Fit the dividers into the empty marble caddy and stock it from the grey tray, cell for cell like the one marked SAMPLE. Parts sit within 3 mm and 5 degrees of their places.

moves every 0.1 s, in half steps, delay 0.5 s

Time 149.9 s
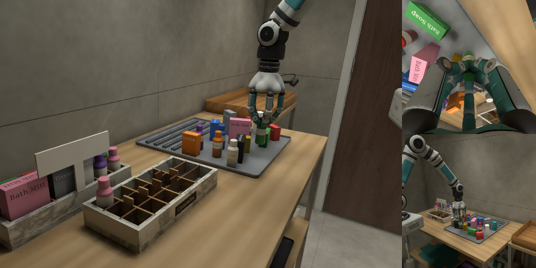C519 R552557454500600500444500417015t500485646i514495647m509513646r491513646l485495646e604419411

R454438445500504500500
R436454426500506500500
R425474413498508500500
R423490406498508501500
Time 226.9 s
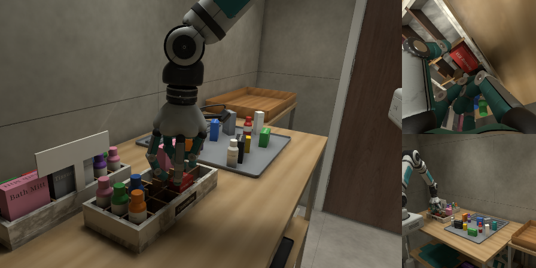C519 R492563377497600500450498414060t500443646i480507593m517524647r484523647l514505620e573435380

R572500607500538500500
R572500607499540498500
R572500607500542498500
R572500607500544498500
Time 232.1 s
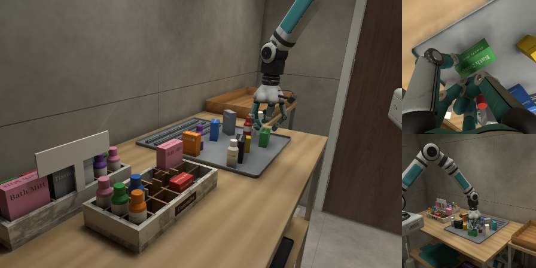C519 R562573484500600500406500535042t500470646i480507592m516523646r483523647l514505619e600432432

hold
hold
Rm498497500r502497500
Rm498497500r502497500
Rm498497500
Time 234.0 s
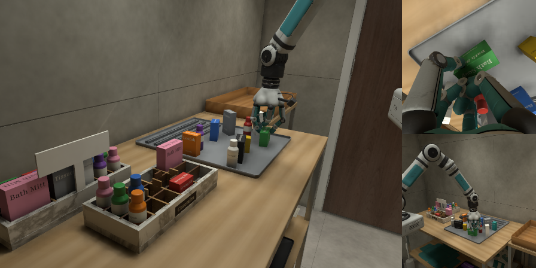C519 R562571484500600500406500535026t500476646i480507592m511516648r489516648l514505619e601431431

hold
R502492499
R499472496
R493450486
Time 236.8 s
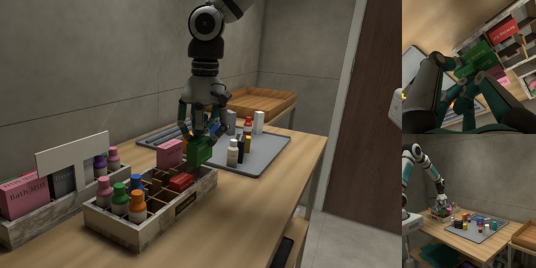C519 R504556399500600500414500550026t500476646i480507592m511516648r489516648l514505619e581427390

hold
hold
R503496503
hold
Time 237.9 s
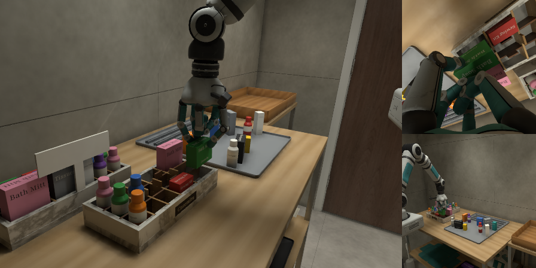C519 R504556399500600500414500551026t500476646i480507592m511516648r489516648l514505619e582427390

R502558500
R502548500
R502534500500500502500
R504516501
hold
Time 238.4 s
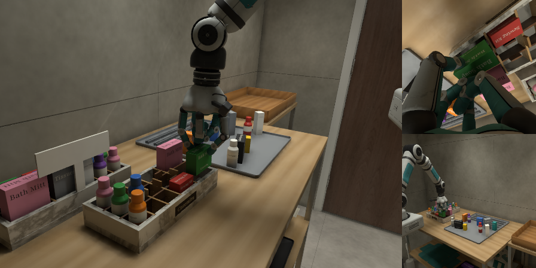C519 R504564399497600500414497551026t500476646i480507592m511516648r489516648l514505619e579429390

Rt500500501m500498498r500499499
Rt500500502m500498499
R502500500t500494501m503502500r498503500
Rt500494500m503502500r498503500
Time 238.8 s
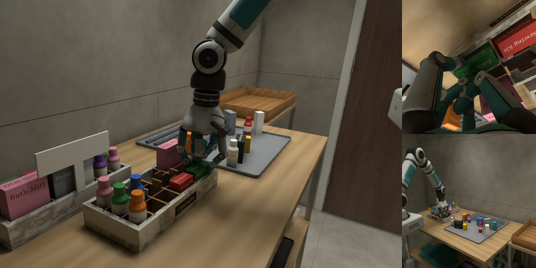C519 R504572399496600500414496551026t500476646i480507592m511516647r489516647l514505619e575433391

Rt500494500m503502500
Rt500494500m502503500r498503500
Rt500494499m502504500
Rt500496499r497502499
Rt500500499r497502500
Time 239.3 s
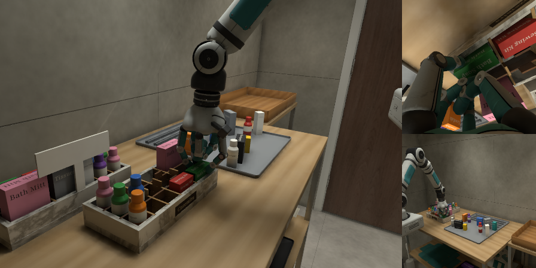C519 R504572399496600500414496551031t500474646i480507592m513518647r488518647l514505619e575433391

Rt500503500r496503500
Rt500505501m500502501r498503501
Rr499503502
Rt500503501r501501501
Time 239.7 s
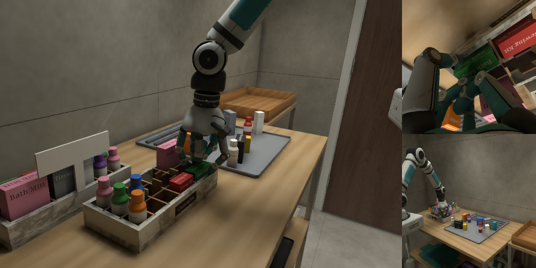C519 R504572399496600500414496551039t500468645i480507592m515521647r486520646l514505619e575433391

Rt500502501r501500501
Rt500501501r502500501
R501498502t500500501m500499500
R501486502t500498500
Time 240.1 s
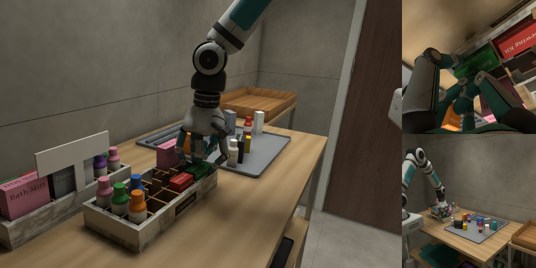C519 R504572399496600500414496551040t500472645i480507592m516523648r483523647l514505619e575433391

R502472500t500498499r501501500
R504458501t500497499m501500499r499501499
R503452503500502502500t500498500r498501499
R511450515498516500500
R521452532498534500500r499500499
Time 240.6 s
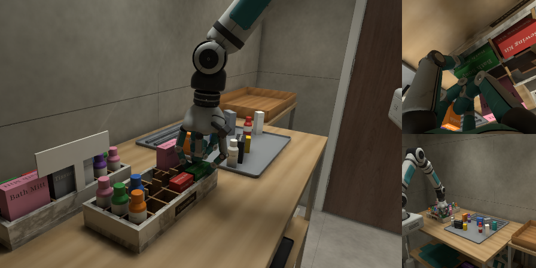C519 R504571399496600500414496551038t500473647i480507592m516523648r485522648l514505619e575433391

R534466552498558500500
R545484567497576497500
R548494572497586497500r499500500
R546498570496588499500
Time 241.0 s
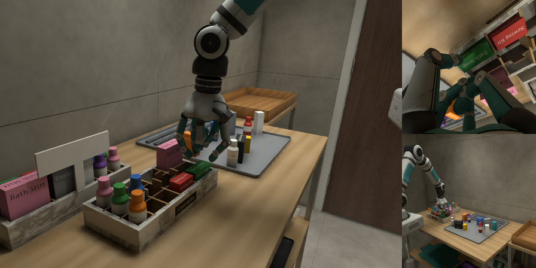C519 R505562401495600500417496555041t500470646i480507592m516522647r484523647l514505619e581428391

R545500567498588500500
R543498565499590498500
R542498562499590498500
R542498562499588498500
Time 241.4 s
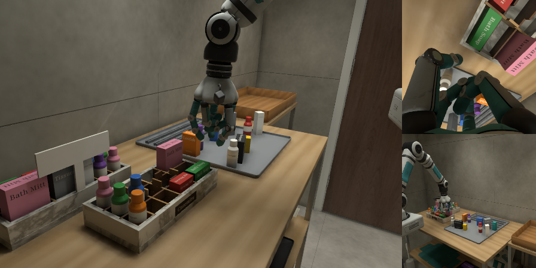C519 R513557414496600500456499590042t500470646i480507592m516523647r484523646l514505619e587424396

R541498564499588498500
R541498564499590498500
R543498565500590498500
R543498565500588498500
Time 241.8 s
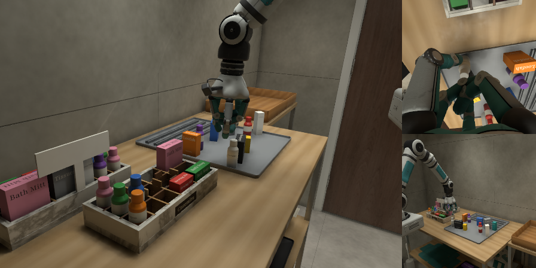C519 R523557428497600500523501597042t500470646i480507592m516523647r483523646l514505619e591422401

R543498565500584498500
R543500565500580498500
R539508559500570500500
R533518550500556500500
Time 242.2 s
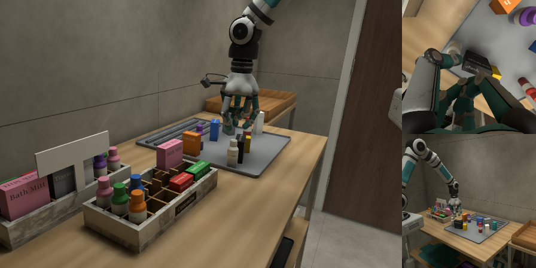C519 R531557442499600500579501561042t500470646i480507592m516523647r483523646l514505619e595422407

R523526533500536498500
R513528516502518499500
R505518505
hold
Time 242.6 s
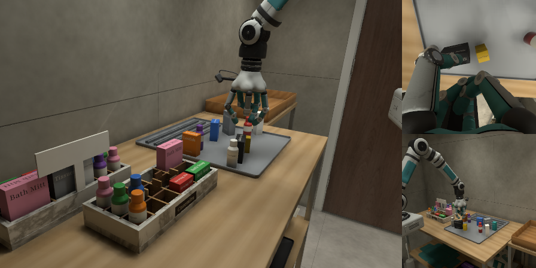C519 R540558456499600500600501506042t500470646i480507592m516523647r483523646l514505619e598422413

hold
hold
hold
hold
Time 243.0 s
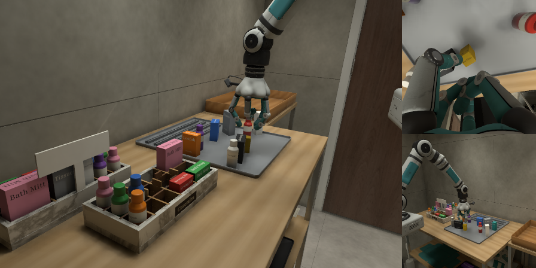C519 R543563461500600500599500488042t500470646i480507592m516523647r483523646l514505619e596425417

R500498498
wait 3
R502512499
R502528500
R502536500
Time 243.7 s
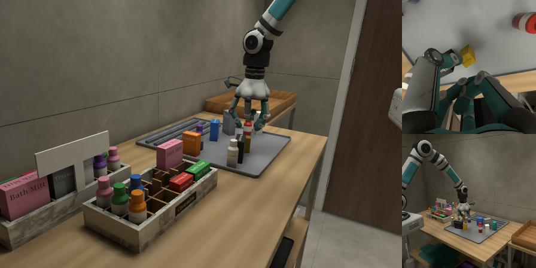C519 R543563460500600500599500488042t500470646i480507592m516523647r483523646l514505619e596425417

R502538500
R502532499
R502524500
R502512500
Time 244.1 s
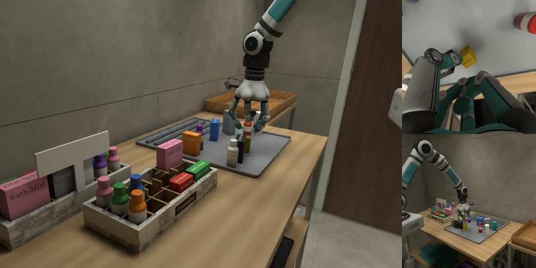C519 R543566460500600500599500488042t500470646i480507592m516523647r483523646l514505619e594426418

hold
hold
Rt500504500m498497500r502497500
hold
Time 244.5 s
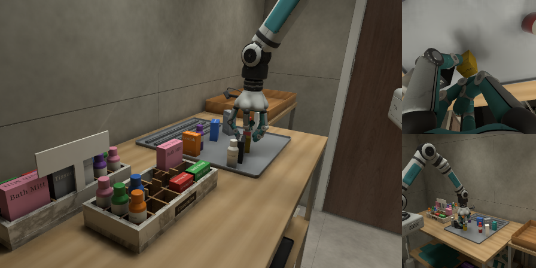C519 R543574460500600500599500488042t500470646i480507592m516523647r483523646l514505619e591430421

hold
Rm498497500r502497500
Rm498497500r502497500
Rm498497500r502497500
Rm498497500r502497500
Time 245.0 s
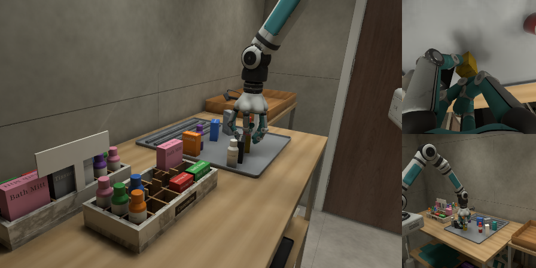C519 R543574460500600500599500488037t500473646i480507592m515521647r484521647l514505619e591430421

Rm498497500r502497500
Rm498497500r502497500
Rm497497499r502497500
Rt500501500m497496499r502497500
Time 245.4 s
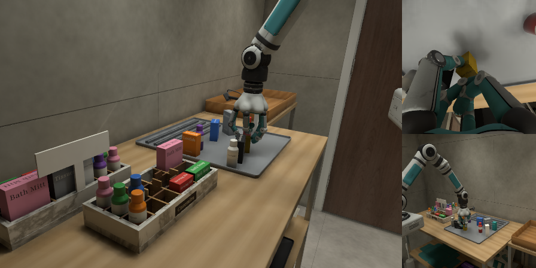C519 R543574460500600500599500488031t500474646i480507592m513518647r487518647l514505619e591430421

Rt500503499m497496499r503498500
R500498498t500505499m497496499r503498500
R500486498t500506497m497495497r503497499
R502470500t500507497m497494497r503496498
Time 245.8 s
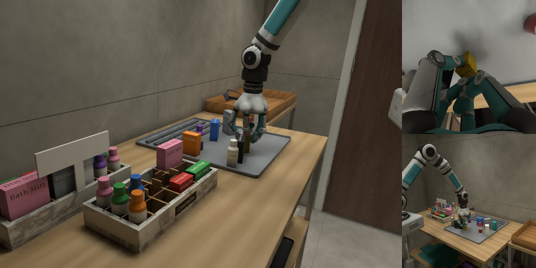C519 R543574460500600500599500488027t500473647i480507592m511515647r488515647l514505619e591430421

R502454500r503495497
R502450499498502500500t500507496m498494497r501495497
R502466499
R502486500500500500500
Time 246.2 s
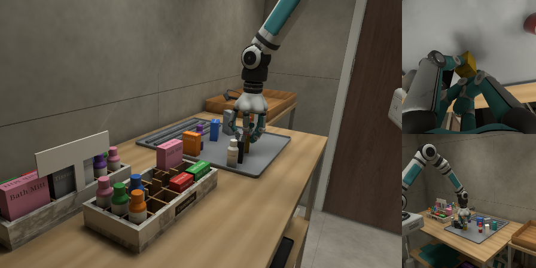C519 R543573460500600500599500488025t500474647i480507592m510514648r490515648l514505619e591430420

hold
hold
R502474500
R500448498500496500500
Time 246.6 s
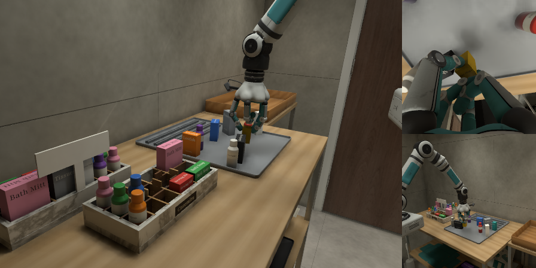C519 R543564460500600500599500488024t500474646i480507592m510514647r491514647l514505619e595426417

R494436484500474500500
R483440469500450500500
R474456456500430500500
R470476447500418500500
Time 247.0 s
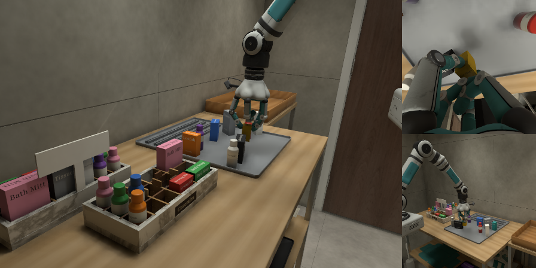C519 R543562460500600500599500488024t500474645i480507592m510514647r490514647l514505619e596425416

R469490445498412500500
R470496447498412500500
R474498450500412500500
R475498452500412502500
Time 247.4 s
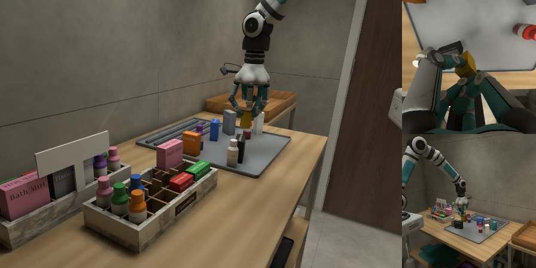C519 R539550454500600501598500522024t500474645i480507592m510514647r490514647l514505619e601419409

R475496452498412501500
R475496454498412500500
R475498454500412500500
R474498456500412500500
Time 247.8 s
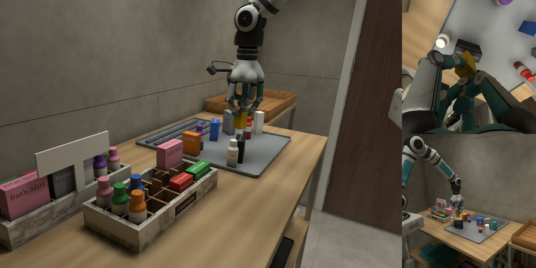C519 R532549443500600501563499578024t500474645i480507592m510514647r490514647l514505619e599419405

R476498457500412500500
R478498457500412502500
R478498457498412501500
R477498459498412500500
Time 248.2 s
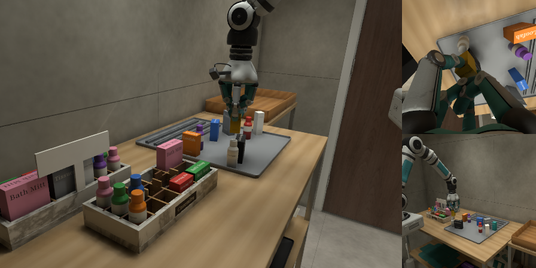C519 R526549432500600500501500600024t500474645i480507592m510514647r490514647l514505619e597419401

R477498459500412500500
R475498459500412500500
R477496459500412500500
R477498459500412500500
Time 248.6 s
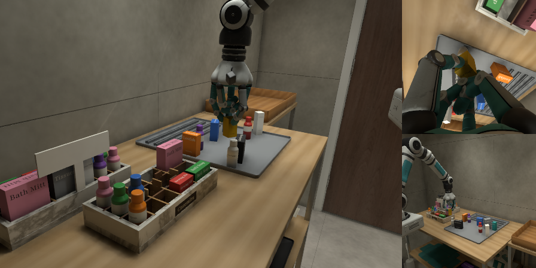C519 R521549423500600500438500579024t500474645i480507592m510514647r490514647l514505619e594420397

R477498459498412501500
R477498459498412500500
R477496459500412500500
R476496457500412502500
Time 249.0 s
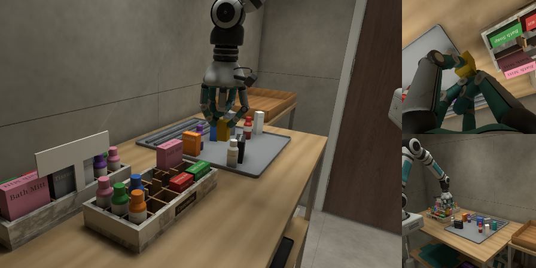C519 R515548413500600501403500523024t500474645i480507592m510514647r490514647l514505619e591421394

R478498457500412502500
R478498457500412500500
R476498457500412500500
R474498456500412500500
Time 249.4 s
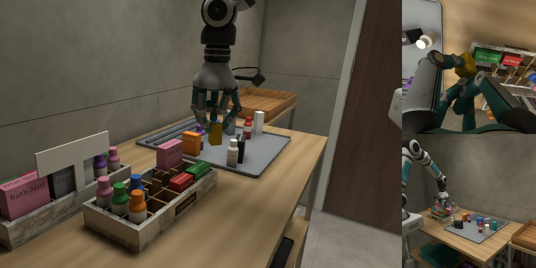C519 R509548404500600500409500458024t500474645i480507592m510514647r490514647l514505619e588422391

R475498454500412500500
R475496452500412502500
R475496452498412501500
R473498452500412500500
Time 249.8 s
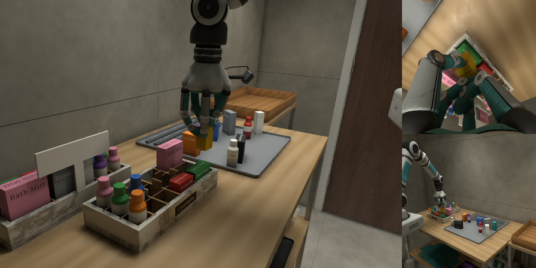C519 R504548394500600500455500411024t500474645i480507592m510514647r490514647l514505619e585424387

R472498449500416500500
R474496450500422500500
R476496457500432502500
R480498464500444502500
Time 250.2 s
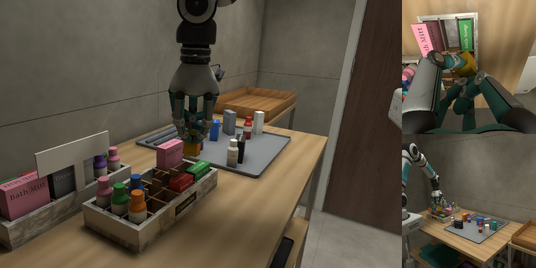C519 R498548384500600500520500402024t500474645i480507592m510514647r490514647l514505619e581427383

R485498471498458500500
R489496479498470500500
R496498491500484502500
hold
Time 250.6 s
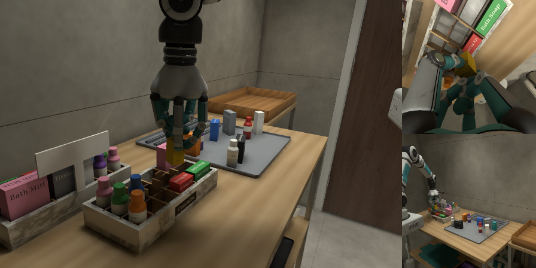C519 R491548373500600501572500430024t500474645i480507592m510514647r490514647l514505619e577430379

R504496501500500500500
R502496500
hold
hold
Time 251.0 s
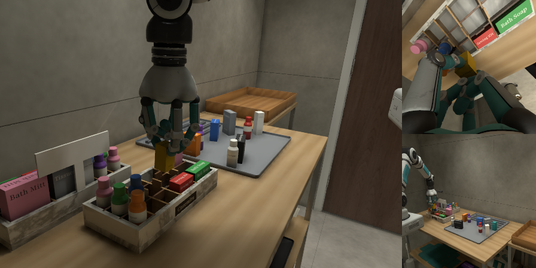C519 R488548368500600500586500449024t500474645i480507592m510514647r490514647l514505619e575432377

hold
R503498503
hold
R503498503
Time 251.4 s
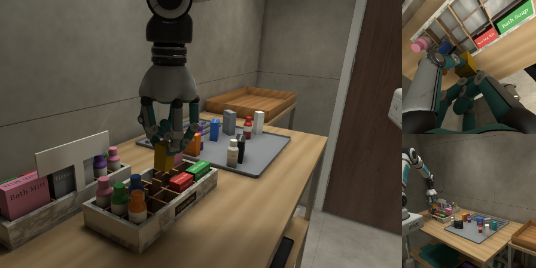C519 R488548368500600500586500449024t500474645i480507592m510514647r490514647l514505619e575432377

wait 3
R503516503499500498500
R505538503497498495500
R505560503497498495500
R503572503497498495500
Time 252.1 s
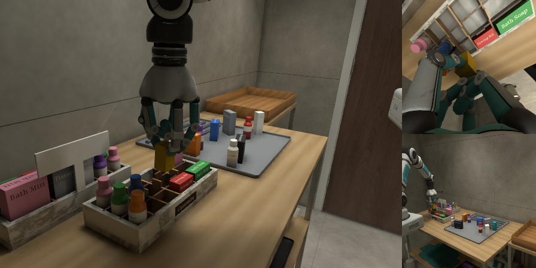C519 R488548368500600500586500449024t500474645i480507592m510514647r490514647l514505619e575432377

R503572503497498497500
R503562503
R504544501
R504530501
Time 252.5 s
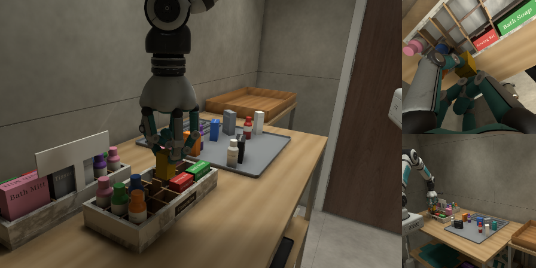C519 R489556368503600499587497450024t500474645i480507592m510514647r490514647l514505619e572436377

R502514500
hold
hold
Rt500494500m502503500r498503500
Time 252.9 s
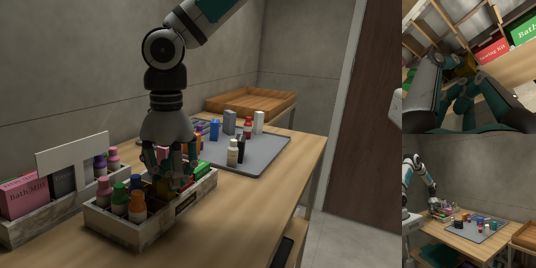C519 R489570369505600497587495451024t500474645i480507592m510514647r490514647l514505619e566443377

hold
hold
Rm502503500r498503500
R504498501t500502500m502503500r498503500
Rm502502500r498503500
